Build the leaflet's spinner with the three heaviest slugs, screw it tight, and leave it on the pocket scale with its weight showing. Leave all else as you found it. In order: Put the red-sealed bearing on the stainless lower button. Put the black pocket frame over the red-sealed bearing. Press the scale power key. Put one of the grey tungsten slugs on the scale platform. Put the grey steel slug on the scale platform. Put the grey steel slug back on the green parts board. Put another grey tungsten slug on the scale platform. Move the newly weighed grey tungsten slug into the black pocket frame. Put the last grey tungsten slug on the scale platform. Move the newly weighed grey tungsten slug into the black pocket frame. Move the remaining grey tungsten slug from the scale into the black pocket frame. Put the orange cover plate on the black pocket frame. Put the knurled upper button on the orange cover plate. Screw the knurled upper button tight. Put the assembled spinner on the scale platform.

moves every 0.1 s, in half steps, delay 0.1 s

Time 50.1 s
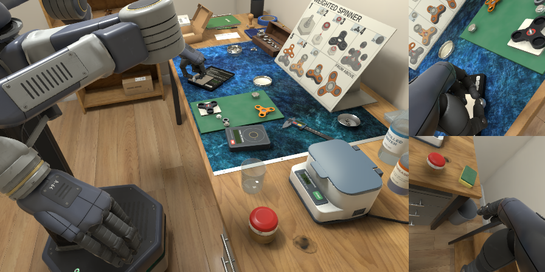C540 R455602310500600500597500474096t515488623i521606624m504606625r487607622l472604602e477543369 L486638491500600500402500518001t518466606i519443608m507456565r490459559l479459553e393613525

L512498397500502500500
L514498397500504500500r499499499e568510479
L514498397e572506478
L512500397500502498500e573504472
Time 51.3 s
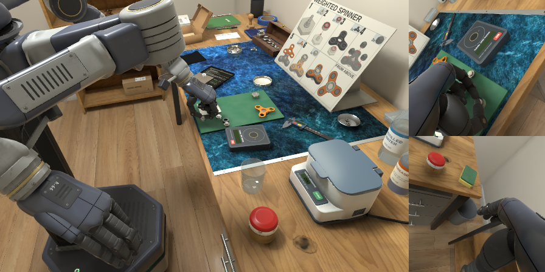C540 R455602310500600500597500474096t515488623i521606624m504606625r487607622l472604602e477543369 L494643436500600500403499524002t518466606i519443608m507456564r490458558l479459552e428615506

L498516502
L498512502t500497499i500503499
L498506500t500499500i500501500
Lt500501500i500499500
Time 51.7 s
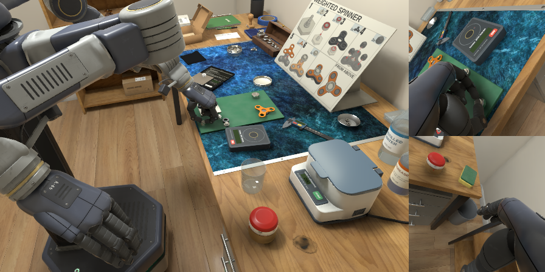C540 R455602310500600500597500474096t515488623i521606624m504606625r487607622l472604602e477543369 L494645436500600500403500524002t518466607i519443608m507456564r490458558l479459552e427616506

Lt500503500i500497500
Lt500504500i500496500
Lt500501500i499496500m500501504r500501502l500501502
Lm500500506r501503503l501502503
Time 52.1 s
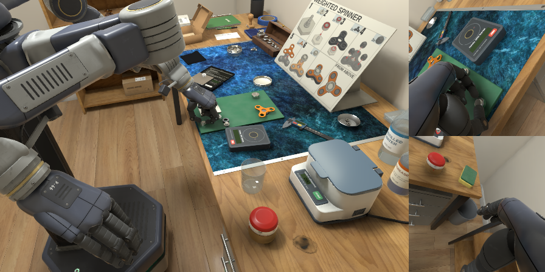C540 R455602310500600500597500474096t515488623i521606624m504606625r487607622l472604602e477543369 L494645436500600500403500524007t518469607i519439608m507456565r490458558l479459553e427616506

Lm500500506r500501506l500501505
Lm500500505l500501504
Lm500500504r500499503l500500503
Lr500500502
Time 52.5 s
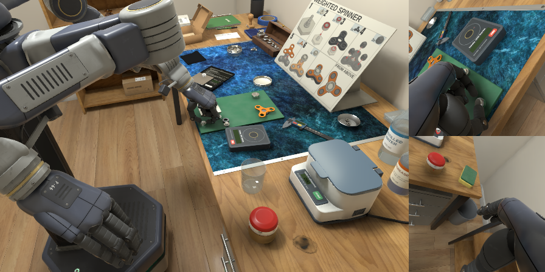C540 R455602310500600500597500474096t515488623i521606624m504606625r487607622l472604602e477543369 L494645436500600500403500524006t518468606i518438608m507457572r490460564l478461558e427616506

Lr500500502l501500501
L498494502
L498486502l500500501
L498480500
L500476502t500502500i500498499
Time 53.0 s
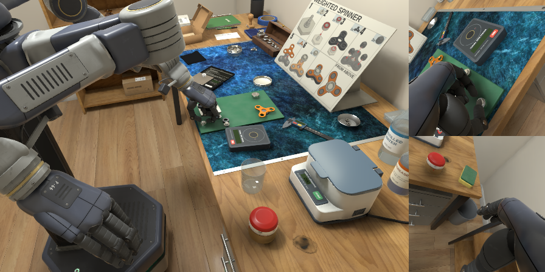C540 R455602310500600500597500474096t515488623i521606624m504606625r487607622l472604602e477543369 L494644436500600500403500524006t518468606i518438608m507456574r490460566l479461559e428616506

L514482510500494500500
L527490518500488500500
L540494527500484500500
L545494530500482500500e523484503
